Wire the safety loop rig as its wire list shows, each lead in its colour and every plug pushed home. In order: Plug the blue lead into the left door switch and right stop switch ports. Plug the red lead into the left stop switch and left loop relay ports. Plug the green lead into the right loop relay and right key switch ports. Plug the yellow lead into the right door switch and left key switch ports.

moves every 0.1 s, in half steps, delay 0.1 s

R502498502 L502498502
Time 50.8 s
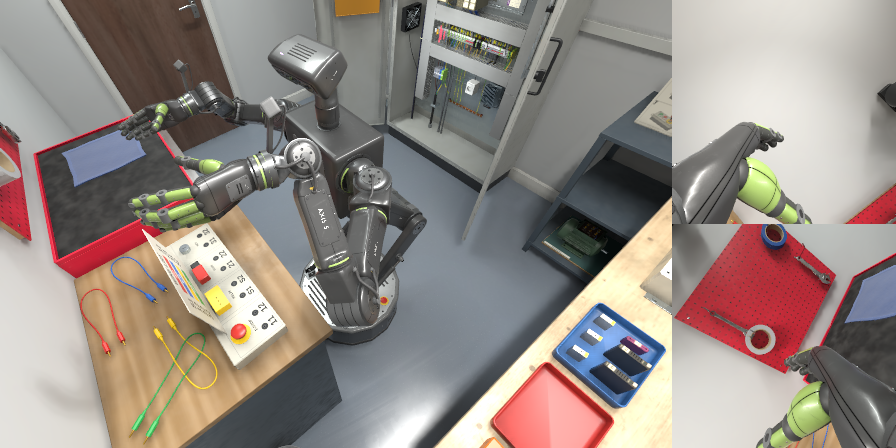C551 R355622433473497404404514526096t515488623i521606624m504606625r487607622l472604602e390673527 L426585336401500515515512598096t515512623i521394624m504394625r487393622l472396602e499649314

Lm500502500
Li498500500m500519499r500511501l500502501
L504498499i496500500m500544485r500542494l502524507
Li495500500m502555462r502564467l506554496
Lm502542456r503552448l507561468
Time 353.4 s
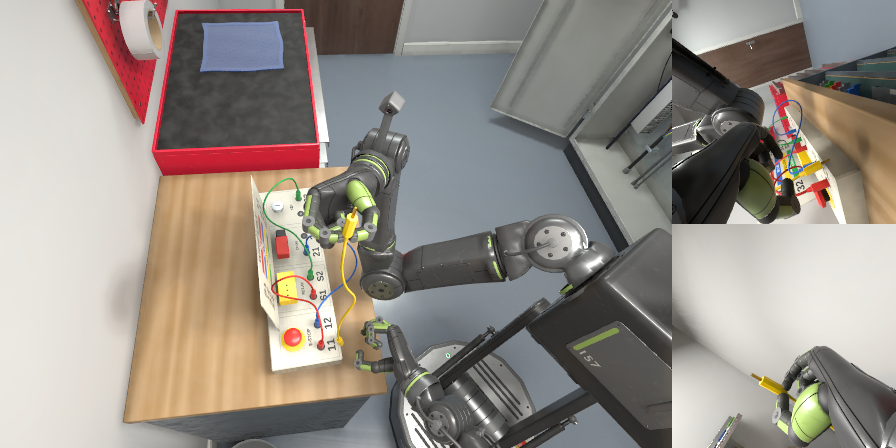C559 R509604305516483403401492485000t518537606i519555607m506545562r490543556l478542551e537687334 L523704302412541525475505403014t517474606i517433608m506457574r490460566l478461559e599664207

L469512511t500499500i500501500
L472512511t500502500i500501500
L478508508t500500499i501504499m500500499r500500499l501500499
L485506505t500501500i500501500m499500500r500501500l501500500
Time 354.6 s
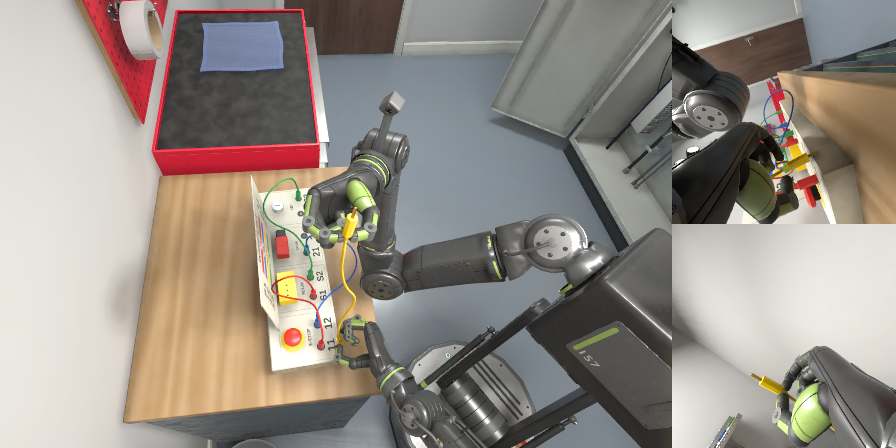C559 R509604305516483403401492485000t518537606i519555607m506545562r490543556l478542551e537687334 L513708304412540524476506403010t517471607i518436608m506457574r490460566l479461560e595662216

Li500505500
hold
Lt500499500i500505500
Lt501498500i501505500
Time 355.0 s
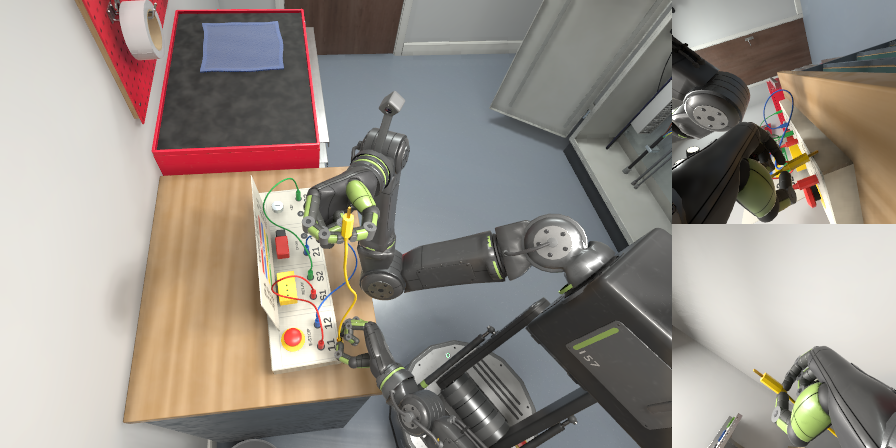C559 R509604305516483403401492485000t519538606i519556608m506545562r490543556l478542551e537687334 L513708304412540524476506403002t517466607i518442608m506457574r490460566l479461560e595662216

Li501505500
Lt500497500i501505500
Lt500500499i500501499
Lt500498497i500503497m500500499r500500498l500500499
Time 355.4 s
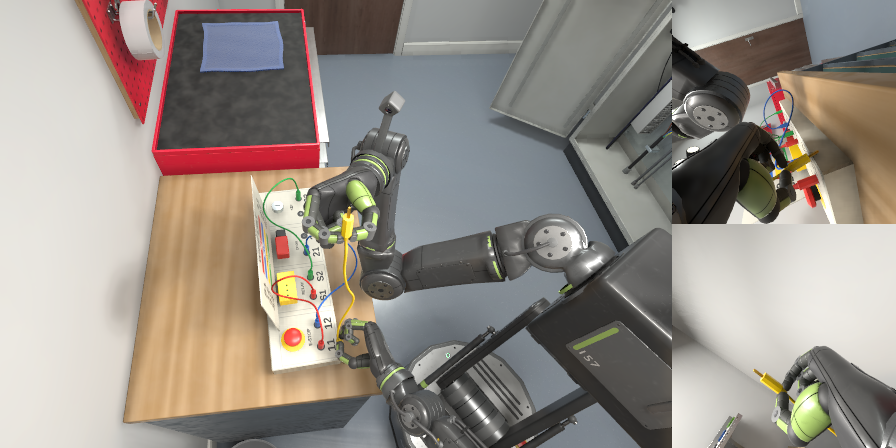C559 R509604305516483403401492485000t519538606i519556608m506545562r490543556l478542551e537687334 L513708304412540525476506403000t518465607i519446609m506457574r490460566l479461560e595662216

Rt500505498i501495497 Lt501495496i501505496m500500497r500500497l501500497
hold
Lt500494497m500500497r500500497l501499497
Lm500500497r500500497l501499497
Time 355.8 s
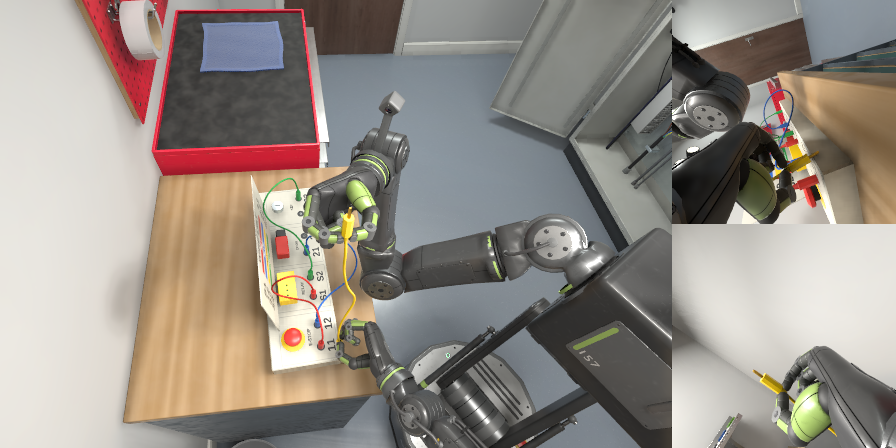C559 R509604305516483403401492485000t519538606i519556608m506545562r490543556l478542551e537687334 L513708304412540525476506403000t518465606i519446608m506457572r490460564l479461558e595662216

Lm500500497
Lm500500497r500500497l500500498
Lt500495498i500504498
Lt500498499i500501499m500500501r500499500l500500501
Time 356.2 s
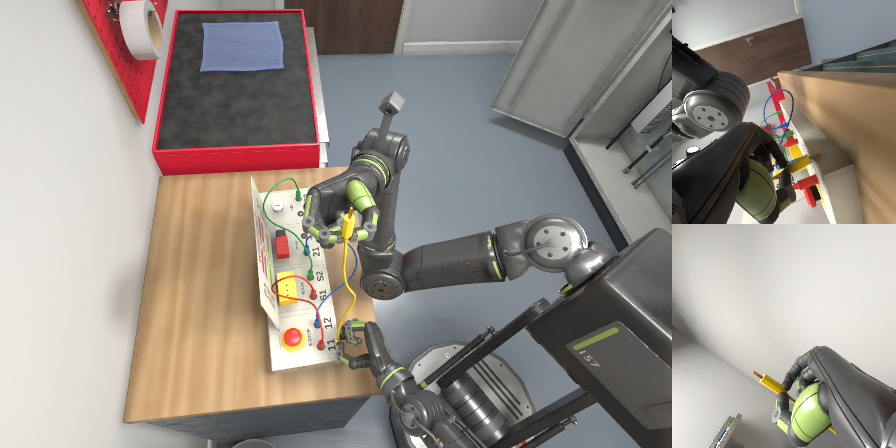C559 R509604305516483403401492485000t519537606i519556608m506545562r490543556l478542551e537687334 L513708304412540524476506403000t518465606i519446608m506456568r490460561l479460555e595662216

Lt500501500i500499500r500500502
Lt500504501i500497500
Lt500505501i500495500
Lt500502500i499494500m500500502r500500502l500500501
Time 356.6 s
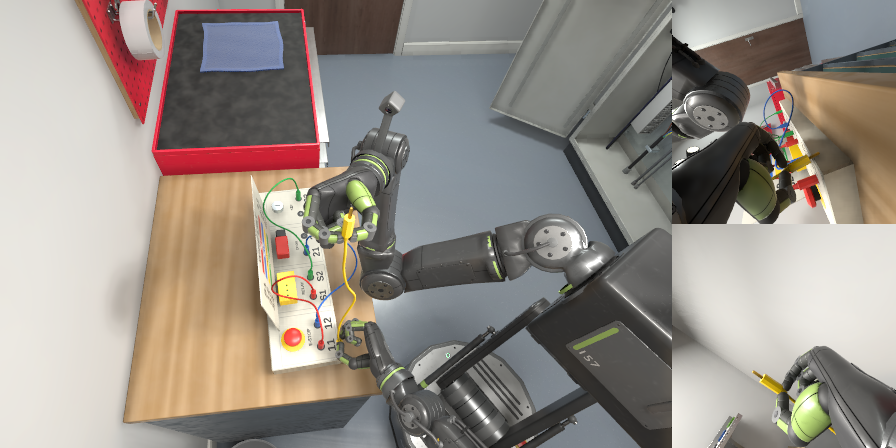C559 R509604305516483403401492485000t519537606i519556608m506545562r490543556l478542551e537687334 L513708304412540524476506403000t517466606i519445608m506457569r490460561l479460555e595662216

Li499495500m500500503l500500502
Lm500500504r500500502l500501502
L503498500t500499500m500500502r500500502l500501502
L498500501m500500502r500500502l500500502
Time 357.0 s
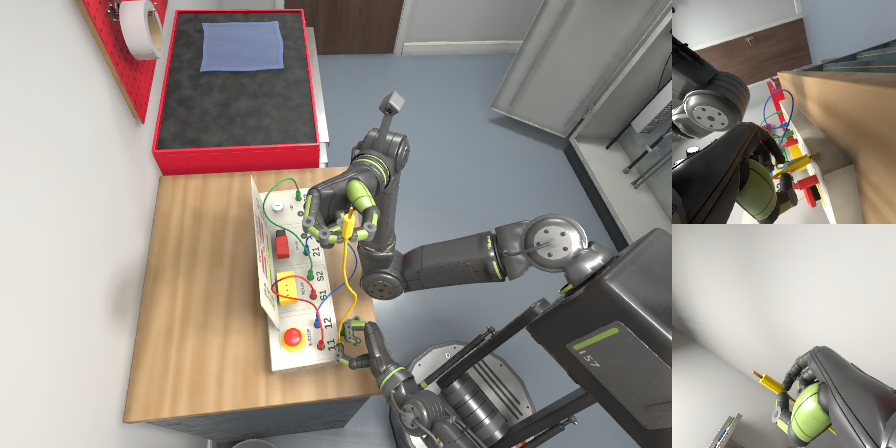C559 R509604305516483403401492485000t519537606i519556608m506545562r490543556l478542551e537687334 L513708304412540524476506403006t517468606i518439608m506457572r490460563l478461557e595662216

L497502503r500500502
L498500501
L500498500
hold
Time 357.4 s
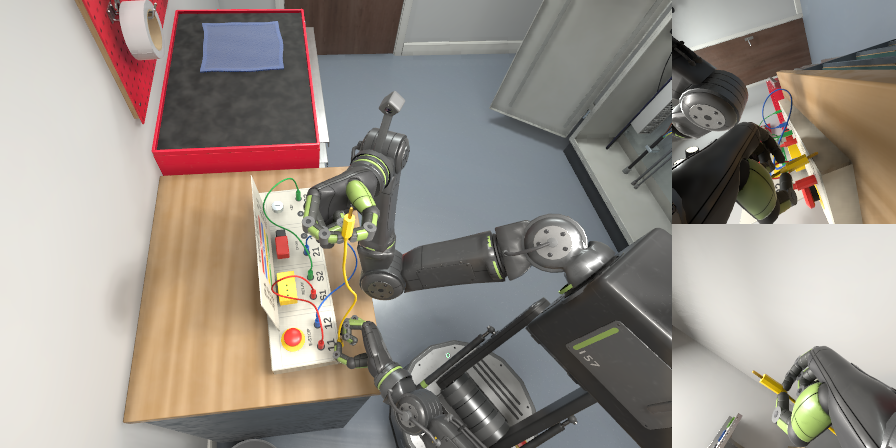C559 R509604305516483403401492485000t519537606i519556608m506545562r490543556l478542551e537687334 L512709305412541524476506403005t517468606i518438608m507457574r490460566l478461559e594662217

hold
Rt500504498i501495496
hold
hold
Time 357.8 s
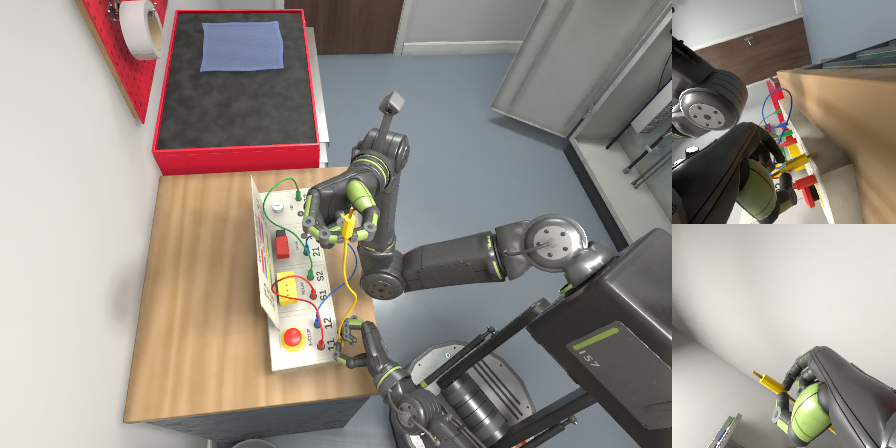C559 R509604305516483403401492485000t518537606i519555607m506545562r490543556l478542551e537687334 L512709305412540524476506403005t517468606i518438608m507457574r490460566l478461559e594662218

Rt500505497i501495498
Lt500495500i500505500
hold
Li500505500
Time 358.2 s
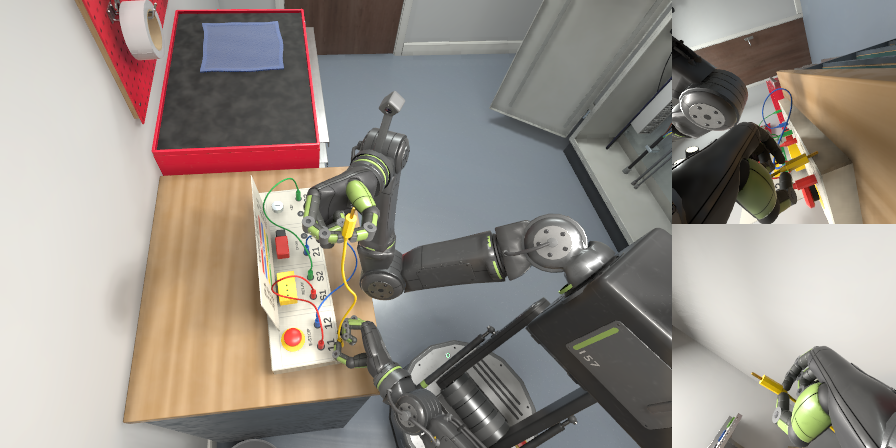C559 R509604305516483403401492485000t518537606i519555607m506545562r490543556l478542551e537687334 L512709305412540524476506403002t517465606i518441608m507457574r490460566l478461559e594662218

Li501505500
Lt500502499i500502499
Lt501499498i501503498m500500498r500500498l501500499
Lt501497497i501504497m500500497r500500497l501500497
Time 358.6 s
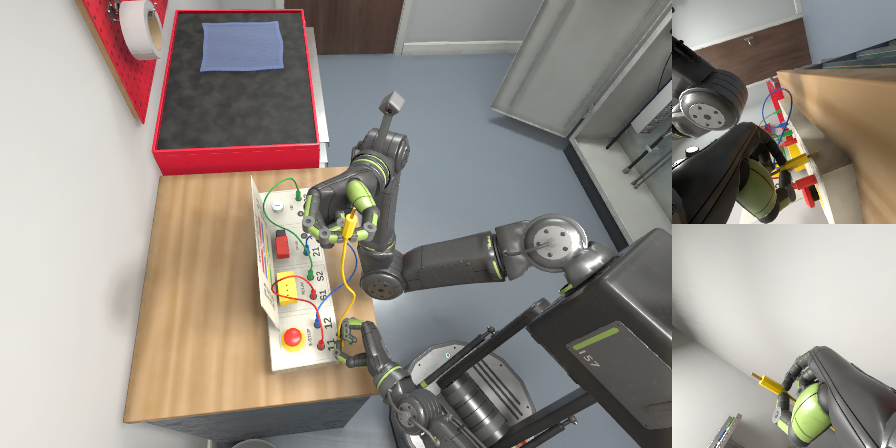C559 R509604305516483403401492485000t518537606i519555607m506545562r490543556l478542551e537687334 L512709305412540524476506403000t517465606i519444608m507457574r490460566l478461559e594662218

Lm500500497
Lt500495498i500505498m500500497r500500497
Lm500500497r500500497l501500498
Lm500500497l501499498
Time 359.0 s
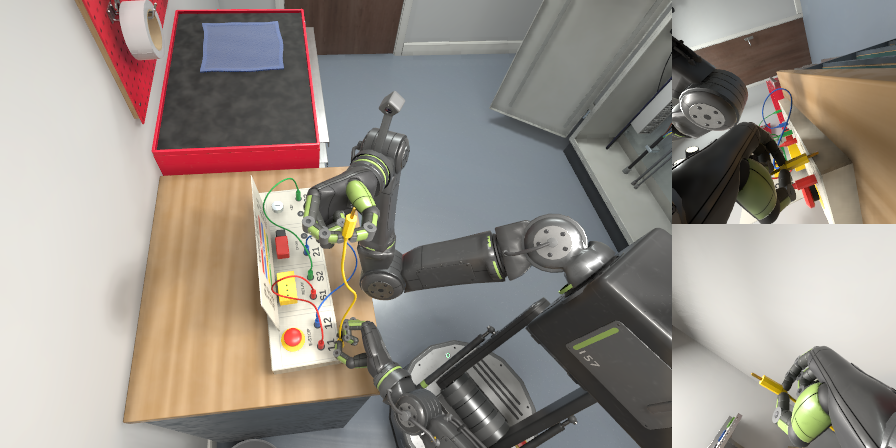C559 R509604305516483403401492485000t518537606i519555607m506545562r490543556l478542551e537687334 L512709305412540524476506403000t518464605i519445607m507457570r490460562l479461556e594662218

Li501505498m500500497r500500497l500499498
Lm500500497l500500498
R504500499500498503500 L506494500m500500497r500499497l500500498
R503506497499498508500 L510488499
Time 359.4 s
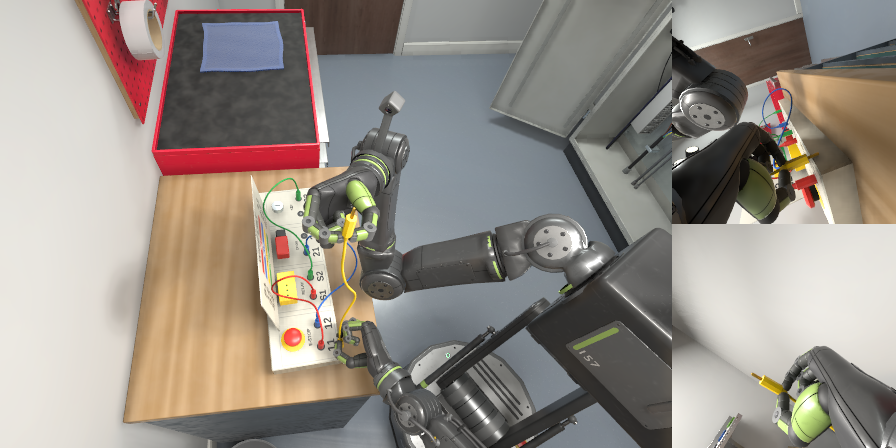C559 R509604305517483403402492485000t518537606i519555607m506545562r490543556l478542551e537687334 L512709305412540524476506403000t517464605i519445608m507456566r491460559l479460554e594662218

R505516496500494518500 L514478498m500499497l500499498
R506526495502490530500 L519468497500498500500r499499498
R506536492503486540500e519528470 L523458490502492499500
R505546490503484550500e519526467 L521452479502484499500
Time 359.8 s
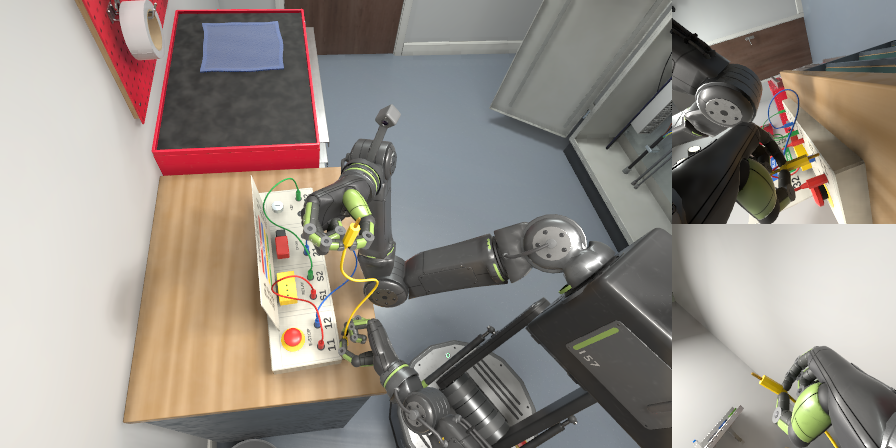C559 R510609304525487404405476479000t518537606i519555607m506545562r490543556l478542551e540691332 L515703305412540523477506403000t517464605i519445608m507456563r490459557l479459551e595661215

R505554488504482557500e518522471 L517450464500476500500t501495498i501505497r500498499l500499499
R508556488504480560500 L511452451501468502500
R508556488504480563500 L503454439501460502500
R506556489504480563500 L498456430501456502500e519530486
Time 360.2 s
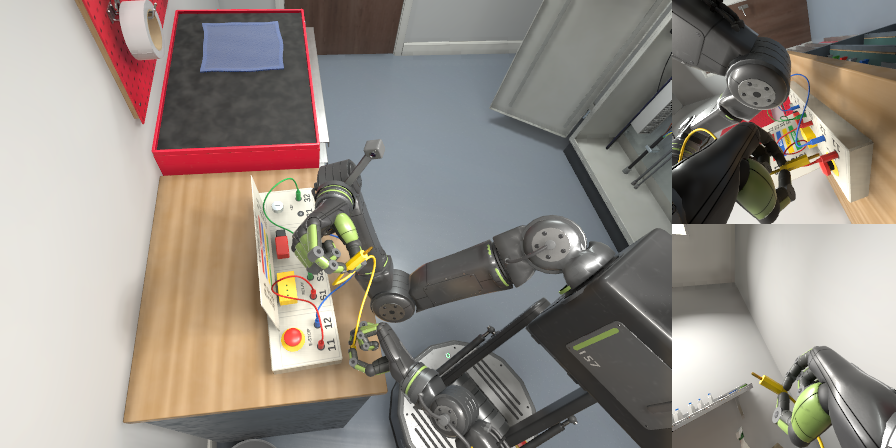C559 R511622301541504409427441465000t518537606i519555607m506545562r490543556l478542551e543696325 L518694295409541506497506400000t518464606i519445608m507455563r490457556l478458551e601669207

R509556489504480563500e501502520 L495458430501454502500e508498485
R511554488504480563500e502506548 L495458430503454500500e500482487
R509556489505480561500e501502562 L495460430503454500500e494470490
R509556489505480561500e497494564 L494458431501456502500e490466495
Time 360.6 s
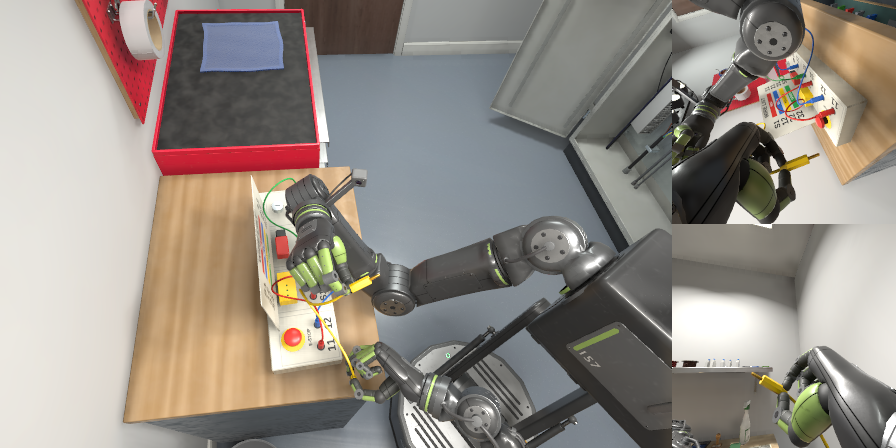C559 R513635299547527416468417455000t518537606i519555607m506545562r490543556l478542551e544697329 L516685279412541476530508405000t518464606i519445608m507455563r490457556l478458550e603671204

R511554488504480563500e496488559 L494458431501456502500e487458498
R511554485504480563500e494484558 L494460431500456500500e487454500
R512556487503482561500e495480555 L495464439500460500500e487450503
R514556488504480560500e496478554 L497470450500468500500e488458505
